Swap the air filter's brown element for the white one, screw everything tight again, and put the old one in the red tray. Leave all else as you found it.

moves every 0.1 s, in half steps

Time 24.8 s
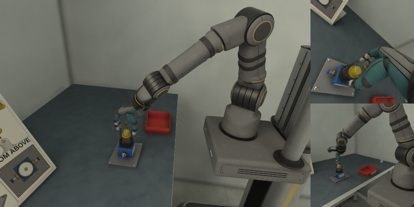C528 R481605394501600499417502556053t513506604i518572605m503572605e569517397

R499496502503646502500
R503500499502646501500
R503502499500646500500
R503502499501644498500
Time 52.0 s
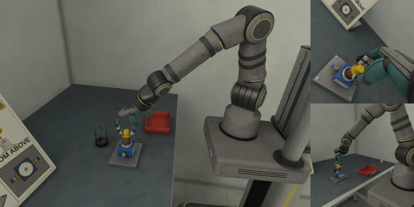C528 R482608394502600498403502526027t513520604i518559605m503559605e571516400

R495492504505624503500
R497494501506636501500
R498496499504642500500
R501498498504644500500
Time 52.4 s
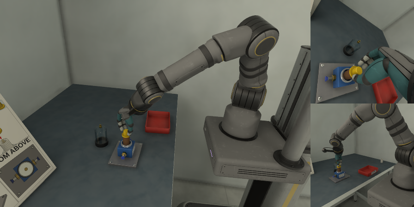C528 R481607395500600498442501582027t513520604i518559605m503559605e568523386

R501500498503644499500
R502500497501642498500
R502502497501636498500t500503500i500497500m500497500
R503502499499618497500t500505500i500492500m500495500
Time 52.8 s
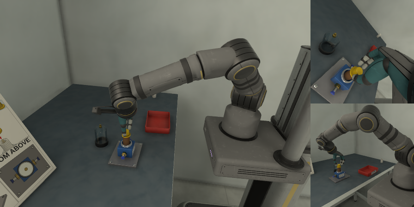C528 R481606394498600499516501599026t513520604i518559605m503558605e555537378

R503502499500592496500i500495500m500495500
R502500501500558496500t500504500i500495500m500495500
Rt500504500i500496500m500495500
Ri500499500
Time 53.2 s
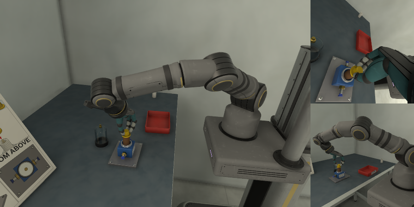C528 R481607394500600500553500585015t513525604i518553606m503552605e546545381

R502500501500498500500t500503499i500497499m500499499
R502500501500482500500t501512496i499492497m500498498
R502500501500462500500t502519493i499487495m500495497
R501498503500426500500t501517494i499488496
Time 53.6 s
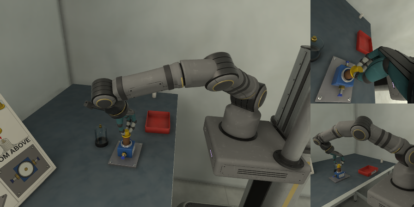C528 R481607394500600500548500588012t514527604i518552605m503551604e547544380

R501498503500394500500t501518493i499487495
R501496503500372500500t501520492i499486495m501495498
R501498503500360500500t501522491i500485494m501494498
R502498504500356500500t501523491i500484494m501493498
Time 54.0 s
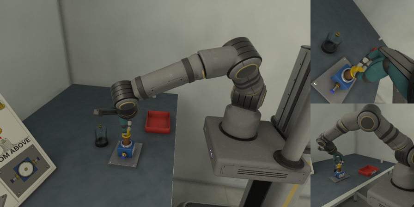C528 R481607394500600499490500600011t514527604i517551605m503550604e560533379

R502498504500356500500
R501498503502356501500
R502500501502358501500
R503500502502366501500t502523491i498488495m500495498
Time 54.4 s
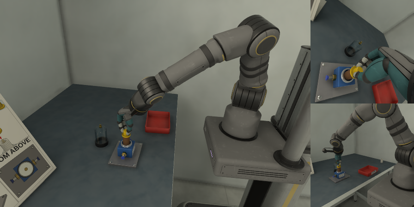C528 R481607394500600499424500565011t513526604i519549605m503549605e570520390

R503500502500374500500
R502500504500388500500t501520492i498489496m500496498
R501500503500404500500
R500500504501416503500i500487495
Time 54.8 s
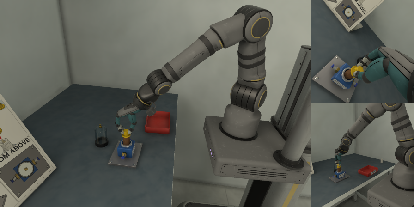C528 R482607394501600499400501508011t514528604i517552605m503550605e571515405

R499500506501424503500t500519492i500485494m501494497e485496574
R499500506501424503500t500521491i500484493m501493497
R497500505499420502500
R498498503499414502500t500522491
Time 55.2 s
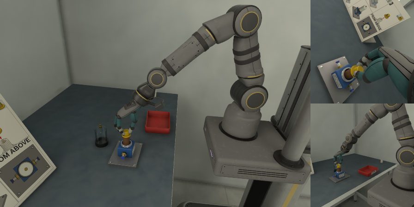C528 R482607394501600501405501468010t514528604i520551605m503551605e568514416

R496498502497404501500e462520568
R496498502497388501500
R496498502497374501500
R497498501496362502500
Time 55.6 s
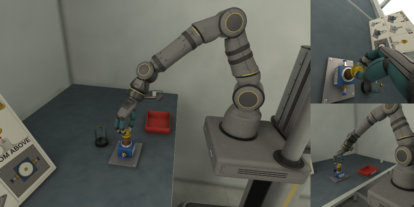C528 R482607394501600501437501422010t513528604i520550604m503551605e561518426

R496498502497358501500
R496498502497356501500
R497498501498356499500
R497500501498356499500
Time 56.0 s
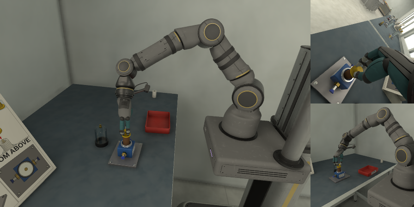C528 R482606394500600500508500400010t513527604i520550604m503550605e547529433

R499500502500364500500t501514495i498492497m500496498
R499500502500384500500t500503500i500499500m500499500
R499500502500412500500t500499500i500501500m500501500
R499500502501446498500t499499500i500501500m500502500
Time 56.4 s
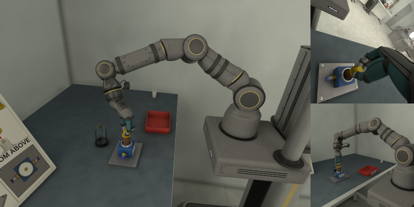C528 R482606394499600500567500426013t514526605i520551605m503551605e536542429

Rt499498500i500501500m500503500
Ri500502500m500503500
Rt499494499i500507500m500506500
Rt499495500i499508500m500506500
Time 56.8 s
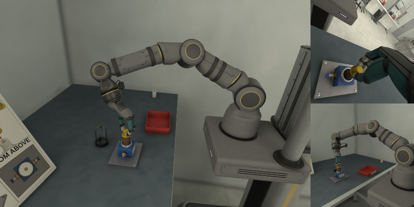C528 R481607394500600500575500434018t513523605i520554605m503554605e534544427

Ri498505500
hold
R500498500500510500500
R500498500500526500500
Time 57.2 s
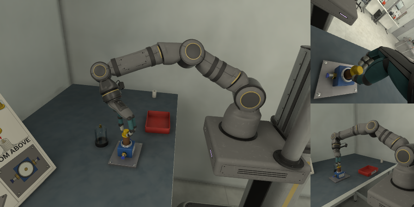C528 R481607394500600500575500434028t513519605i518559605m503559605e534544427

R500498500499556502500
R502500501500590500500
R502498501500618500500
R501498503498634499500
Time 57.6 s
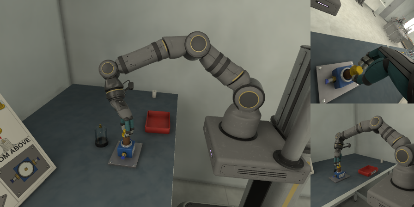C528 R481607394500600501544501410028t513519605i518559605m503559605e540537431

R501498503497642501500
R500498504497644501500
R500500504500644500500
R500500504500644500500
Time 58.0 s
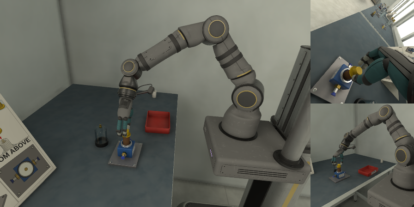C528 R481606394500600500470500405028t512519605i518559605m503559605e554523432

R502500505500638500500
R502500505500628500500
R502500504499618502500
R499498502501602503500
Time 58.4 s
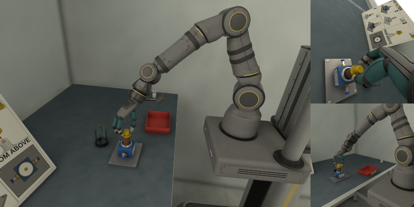C528 R482607395502600501415502448028t513519605i518559605m503559605e565516422

R498496499500588504500
R498494496498578503500
R499494497499576502500e522498425
R498492499501580503500
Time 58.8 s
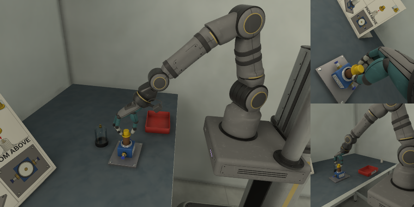C528 R482607394501600499400501491028t512519605i518559605m503559605e570514410

R497494501503588502500e512512422
R495492502503596502500
R492492502505612503500
R494492503505626503500
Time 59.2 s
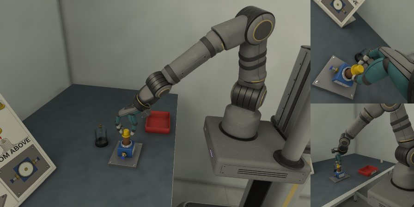C528 R482607394502600498408502540028t512519605i518559605m503559605e571516398

R495494502505636503500
R498496499503640502500
R500498500504642500500
R501500498503644499500
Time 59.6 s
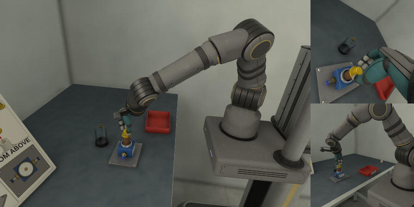C528 R481606395500600498450501587028t513519605i518559605m503559605e564525385

R503502499501644498500
R504502498501638498500t500505499i500498500m501497500
R504502498499618497500t500507499i500492500m501496500
R503500499500592496500t500506500i500491500m500496500
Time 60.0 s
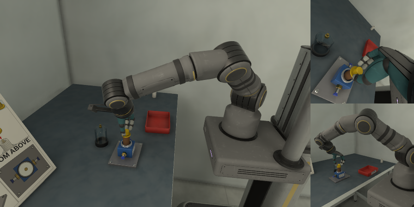C528 R481606394498600500532501595022t513522604i518557605m504557605e551539380

R503500499499558497500i500496500m500496500
Rt500503500i500498500m500496500
Rt500499500i500501500m500496500
R499500502501498498500t500501500i500499500m500501500
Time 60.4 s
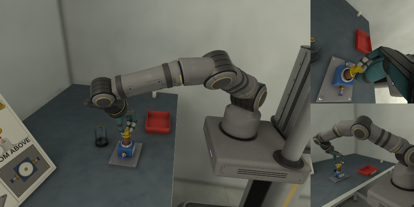C528 R481606394499600500555500584015t512525604i518553605m504552605e546544382

R499500502501482498500t501508498i499494498m500499499
R499500502500460500500t501512497i499492498m500499499
R501498503500426500500
R501498503500394500500i500492498m500498500
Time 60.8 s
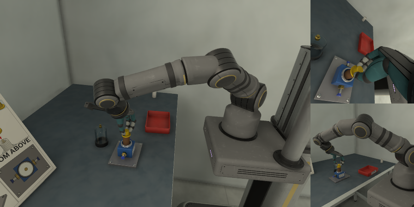C528 R481607394500600500540500592013t513527604i518552605m503552604e549541381

R501498503500372500500t501513496i500490497m500497499
R501498503500362500500t502516495i500489496m500496499
R501498503500358500500t502518493i499488495m500496498
R502498501500358500500t502521492i499487495m500496498
